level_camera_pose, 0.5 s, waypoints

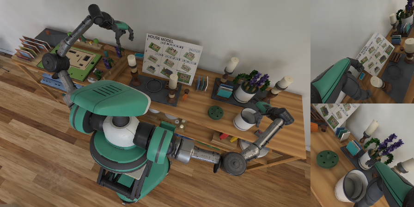R 562 868 411, 0 100 1, 3 -1 100, 96, tips 15 -32 111, 21 124 112, 4 125 113, -12 124 111, -29 119 90. L -181 596 736, 0 100 0, -71 0 -71, 64, tips 14 -7 125, 24 -86 126, 7 -86 125, -10 -40 66, -21 -39 60. Base. Camera 1815, -2 87 49, 100 2 0
R640717353500600501503499600096t500500500i500500500m500500500r500500500l500500500 L455649434500600500429500429064t500500500i500500500m500500500r500500500l500500500 B500500500

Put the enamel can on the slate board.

R641729354500600500503500600096t500507504i500495503m500496502r500500501
